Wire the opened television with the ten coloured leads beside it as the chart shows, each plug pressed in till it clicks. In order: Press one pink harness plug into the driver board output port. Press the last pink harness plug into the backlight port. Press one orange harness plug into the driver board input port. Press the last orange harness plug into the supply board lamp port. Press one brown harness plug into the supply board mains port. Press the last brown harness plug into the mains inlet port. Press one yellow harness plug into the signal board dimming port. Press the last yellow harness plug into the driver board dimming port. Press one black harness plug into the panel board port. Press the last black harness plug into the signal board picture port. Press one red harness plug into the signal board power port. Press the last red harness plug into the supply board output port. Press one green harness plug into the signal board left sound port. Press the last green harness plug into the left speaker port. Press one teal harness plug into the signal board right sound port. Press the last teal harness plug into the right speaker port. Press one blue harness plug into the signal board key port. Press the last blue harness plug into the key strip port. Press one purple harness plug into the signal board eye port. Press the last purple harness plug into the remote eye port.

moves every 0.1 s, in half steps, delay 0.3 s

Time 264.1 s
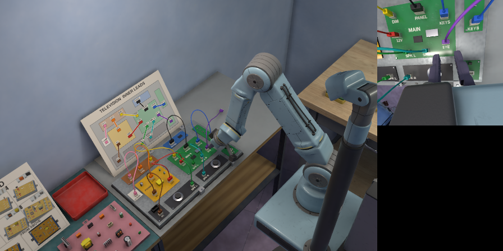C545 R500814531458585532560500580025e544694499

R513464548488460469500
R511466551489458465500
R513468555491458464500
R514472558494458464500
R514480558499458464500
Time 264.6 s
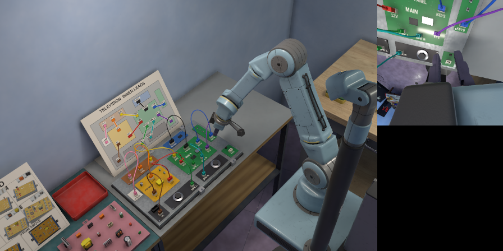C545 R505802538475596509530499596025e562689508

R513492559501458463500
R515506560503458464500
R515522563507458465500
R514536565510458464500
R513548567514458466500
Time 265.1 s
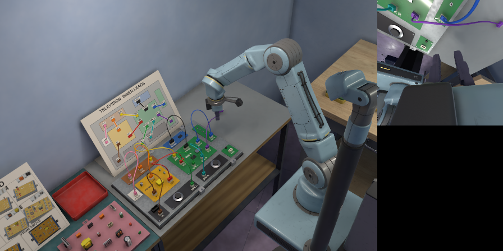C545 R508796554507600502489499599025e558695517

R514558569516458465500
R512558568519458469500
R509558566519458472500
R507552558519464476500
R506544548519470481500
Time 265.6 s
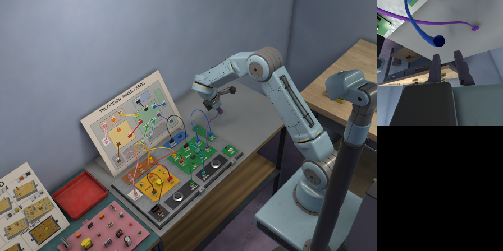C545 R513806572535592519452500588025e545708524

R504530533514478488500
R503520518509486494500
R501510510504492498500
hold
R500500500502500501500
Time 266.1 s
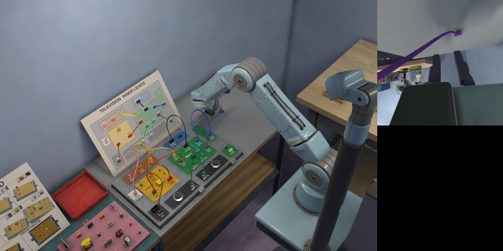C545 R514818587543578545428501569025e534719526

hold
hold
R500504507497494501500
R504508516495488504500
R508514533489478507500
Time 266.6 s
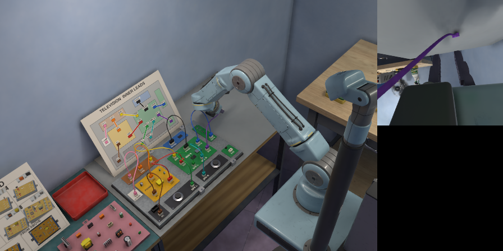C545 R514819588543577548425500567025e533720526

R508520545484468511500
R509526550482464510500
R510528546483466508500
R507532535487476506500
R507534523492488505500
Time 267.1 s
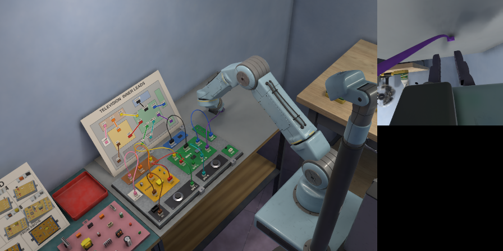C545 R516822594531582547416501554025e539720531

R503530511
R501522505500498500500
R499514502
R500508500500500500475
hold
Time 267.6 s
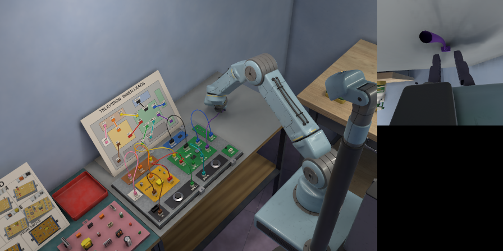C545 R518831603519588543407502537025e546725541

hold
hold
hold
hold
hold
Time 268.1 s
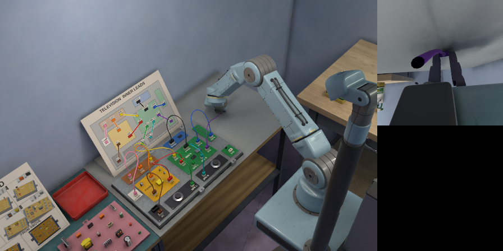C545 R517833603519588543407502537016e546727541

hold
R503490499
R506480494499502502500
R513468487493510503500
R519464481488520504500
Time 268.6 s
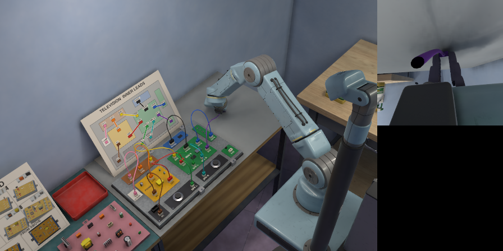C545 R518832603519588543407502537015e546727541

R525468475482534510500
R530476469477544514500
R530478467475548518500
R528480466476550520500
R527480467478550521500
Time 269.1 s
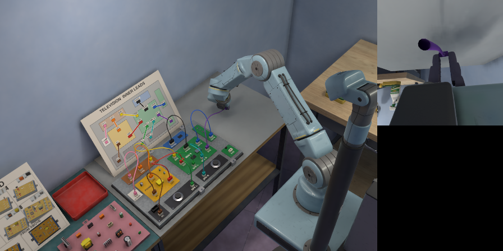C545 R522824598520593531416501554015e552720541

R529480468481550524500
R526480469484550526500
R526480469485550528500
R528482470488548528500
R528484470490550529500
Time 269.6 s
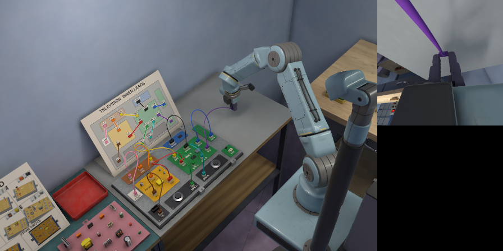C545 R530819589509600505449500586015e567714543

R528486470494550529500
R530490469497550531500
R533494469500548531500
R535498470502548532500
R535500470505550531500
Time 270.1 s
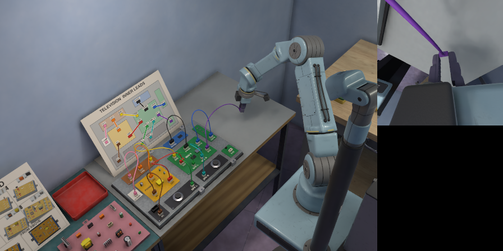C545 R537814580482598499493500600015e584707540

R537500471508550529500
R537502471511548528500
R537502474512546526500
R535504477514544523500
R528508482515538518500
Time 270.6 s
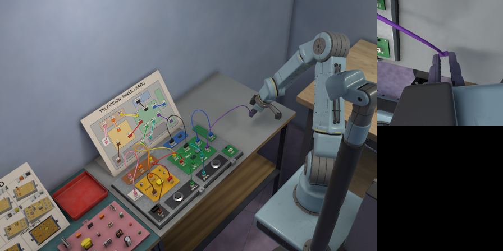C545 R547814572458589518539500592015e603701535

R514518492512528514500
R504524500508518510500
R497522505
R494516506502502501500
hold
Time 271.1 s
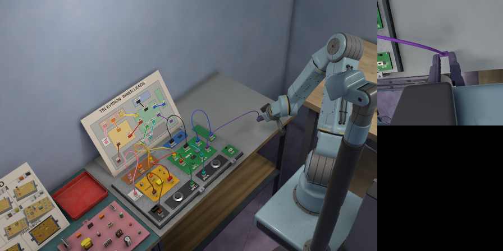C545 R553817567453577543568500573015e615705536

R499504502
hold
hold
B500501500
B500507500
B500519500
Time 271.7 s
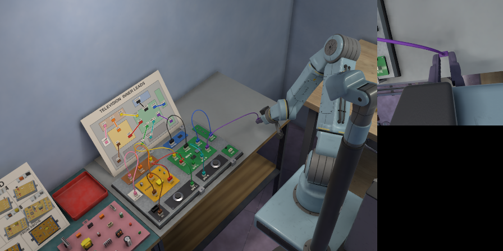C545 R553820568453576545569500572015e615709540

B500534500
B500546500
B500554500
B500558500
B500558500
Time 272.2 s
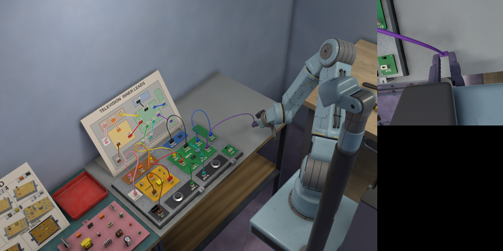C545 R546820561453576545569500572015e610709535

B500554500
B500547501
B500537501
B500524500
B500510499
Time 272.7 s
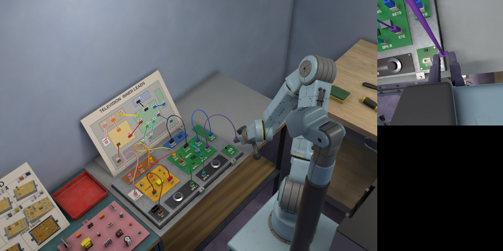C545 R524820539453576545569500572015e588709513

hold
hold
hold
hold
hold
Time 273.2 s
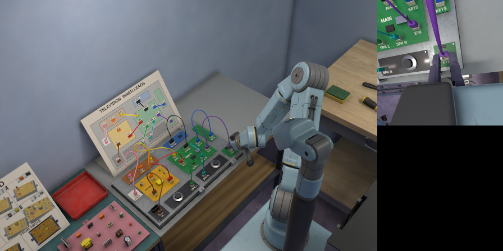C545 R518820533453576545569500572015e580709505

R501504498
R503508495499500497500
R505510496
R501508498
R500510500
R500510500
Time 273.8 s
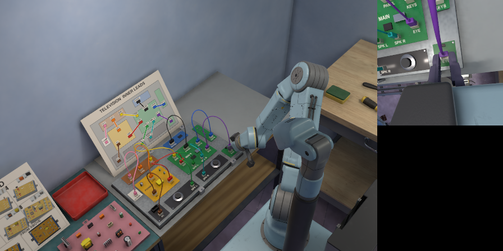C545 R519821532454577545569499572015e580709506

R500510500
R500510500
R500512500
hold
hold
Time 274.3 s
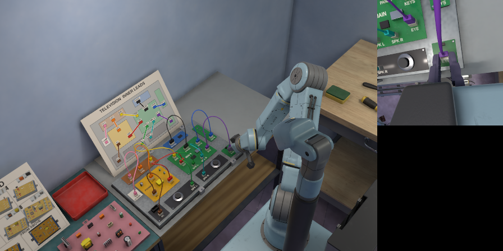C545 R519823532454576546569499572015e580711507

R500506500
R501500498
R501496498
R502492497
R501492498
hold
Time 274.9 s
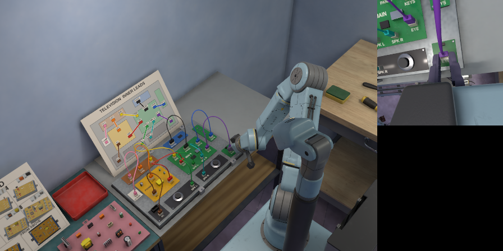C545 R519823532454576545569499572015e580711507

hold
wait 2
R500504500
R502506501
R502508501
R500508500
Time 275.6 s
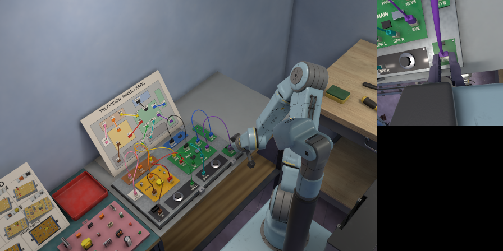C545 R519821532454577545569499572015e580710506

R500510500
R500510500
hold
R500508500497500501500
hold
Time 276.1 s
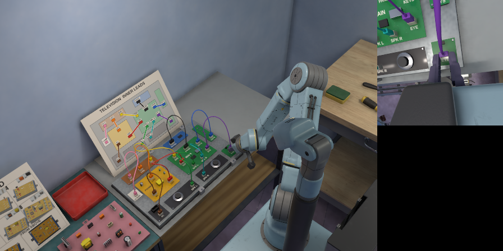C545 R520823532454577545569499572015e580711507

hold
R500510500
R500514500
R499516502
R499516502
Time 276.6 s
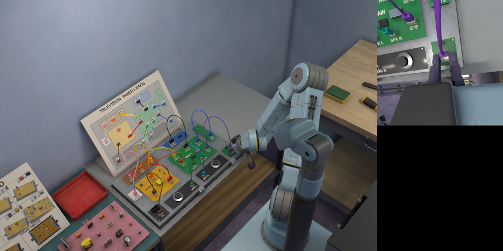C545 R520823532453576545569500572015e581712508

hold
hold
R499508502
R499506502
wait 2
R500500500500500500500
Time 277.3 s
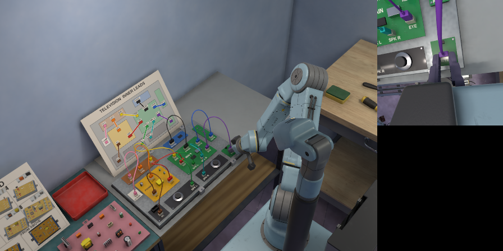C545 R520824532453576545569500572015e581713509

hold
hold
hold
R500500500500500500510
hold
hold
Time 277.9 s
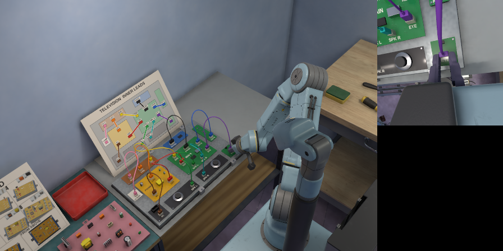C545 R520824532453576545569500572015e581713508

hold
hold
R504496498
R510484487498500499500
R522462476
R528440473498500496535
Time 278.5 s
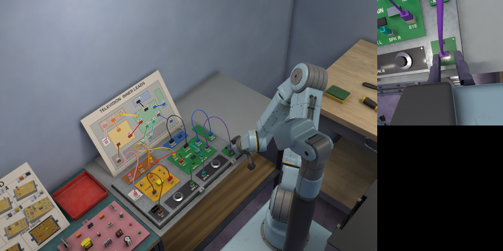C545 R519824532453576545569500572025e581713508

R528424482492500490500
R523420497485500486500
R512430514479500480500
R505440526477500477500
R497444531475498475500
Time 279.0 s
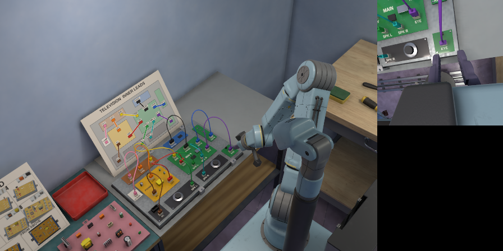C545 R525812527456579543569500572036e582698494

R498442534473498474500
R499442537473500474500
R499440539474500473500
R502442539476500471500
R501446536474500473500
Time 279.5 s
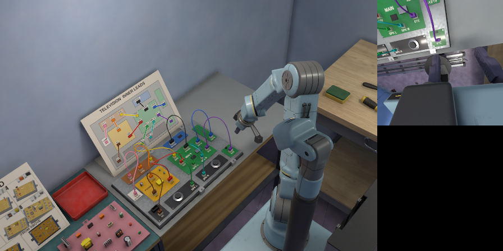C545 R527795533474594524569501572060e564684475

R499460528480500479500
R498476518487500487500
R500490507494500494500
hold
hold
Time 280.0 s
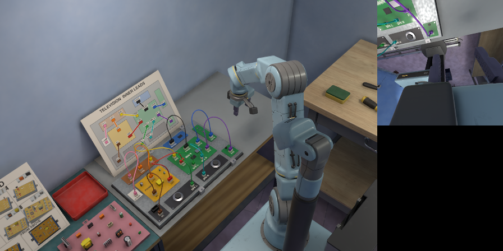C545 R527780542497600503570500572060e554685477

hold
hold
hold
R499502502
hold
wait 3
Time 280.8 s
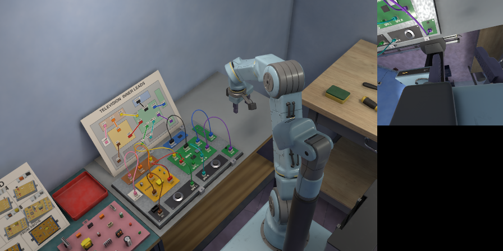C545 R527779544500600500570500572060e553686478

hold
hold
hold
hold
hold
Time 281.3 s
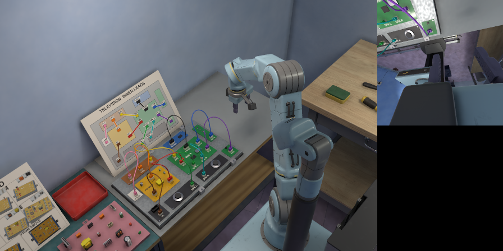C545 R527779544500600500570500572060e553686479

hold
hold
hold
hold
hold
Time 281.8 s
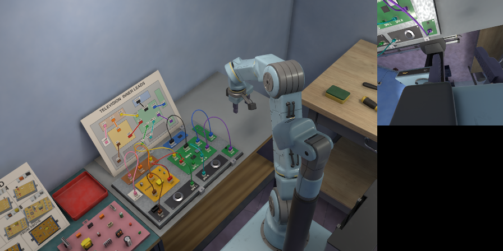C545 R527779544500600500570500572060e553686479

done
